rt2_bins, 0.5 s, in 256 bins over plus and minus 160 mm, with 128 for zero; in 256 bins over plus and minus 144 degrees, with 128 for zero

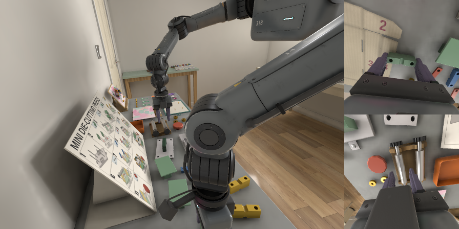R 500 -186 58, 0 0 -100, 100 0 0, 41. L 504 377 32, 1 3 -100, -7 -100 -3, 73. Base. Camera 606 572 439, -18 -89 -42, -97 23 -7

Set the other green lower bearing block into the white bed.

0 128 129 116 128 128 128 145 124 116 140 128 128 125 88 128 128 128
